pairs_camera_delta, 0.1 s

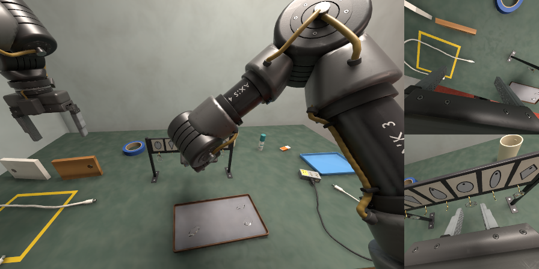R -16 89 537, -6 23 97, 100 -4 7, 40. L -418 -1 416, 0 87 50, 98 -10 18, 110. Base. Camera 467, 0 -87 -50

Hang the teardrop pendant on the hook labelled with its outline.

R: position x=-16 y=+11 z=-15 rotation rx=-0.1 ry=+0.1 rz=-0.1 | L: position x=+0 y=+0 z=+0 | base forward=+0 left=+0 turn_left=+0.0
